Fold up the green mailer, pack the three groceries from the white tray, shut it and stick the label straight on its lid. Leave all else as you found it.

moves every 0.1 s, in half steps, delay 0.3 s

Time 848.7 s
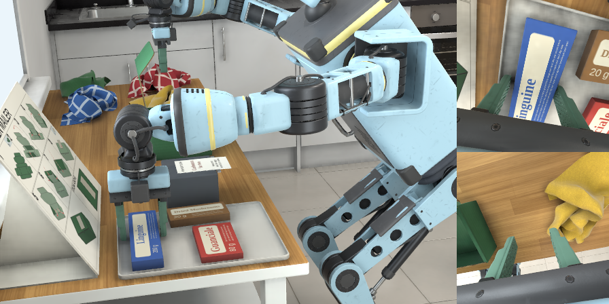C520 R443610748500600499484501599050e501569798 L451646538500600500599500517064e528587549

L500500500500500500490
L500500500500500500490
L500500500500500500490
hold
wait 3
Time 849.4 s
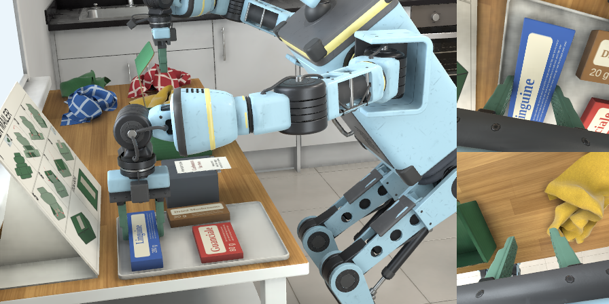C520 R443610748500600499484501599050e501569798 L451646538500600500599500517055e528587549

hold
hold
L503498500
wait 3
L499450502
L500402503
L503380515
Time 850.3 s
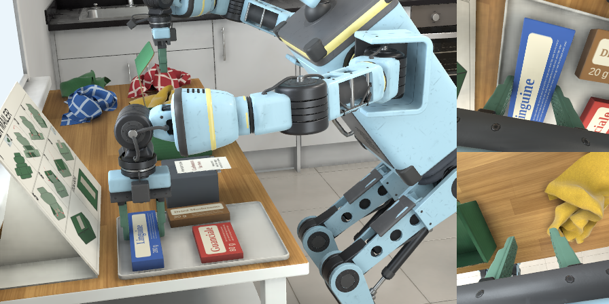C520 R443610748500600499484501599050e501569798 L451646538500600500599500517055e528587549

L509398533
L512434567
L516470597e516482490
L518492612e512488492
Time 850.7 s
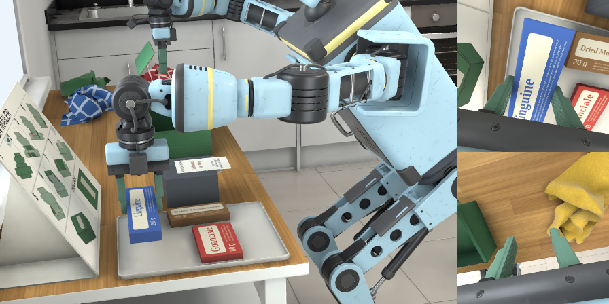C520 R443610748500600499484501599050e501569798 L452624541499600500599501517055e529578549

L521496615
L520500616
L520500616
L520500616e479494516
